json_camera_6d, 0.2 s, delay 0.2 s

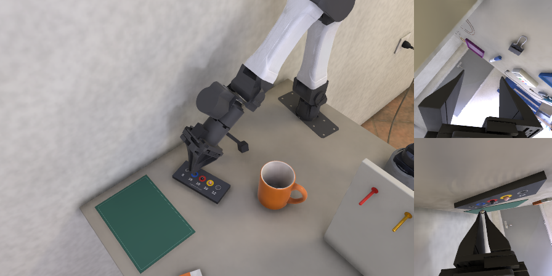R -33 78 888, -63 75 21, 56 62 -55, 8. L 430 320 554, -80 58 15, 57 82 -12, 75. Camera 757, -2 -65 -76
{"right": {"position": [-0.033, 0.078, 0.888], "rotation": [0.541, 0.227, 0.810, 0.558, 0.623, -0.548], "gripper": 0.008}, "left": {"position": [0.430, 0.320, 0.554], "rotation": [0.190, 0.007, 0.982, 0.568, 0.815, -0.116], "gripper": 0.075}}

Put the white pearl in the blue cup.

{"right": {"position": [-0.030, 0.079, 0.893], "rotation": [0.548, 0.218, 0.807, 0.560, 0.622, -0.548], "gripper": 0.006}, "left": {"position": [0.430, 0.320, 0.554], "rotation": [0.190, 0.007, 0.982, 0.568, 0.815, -0.115], "gripper": 0.075}}
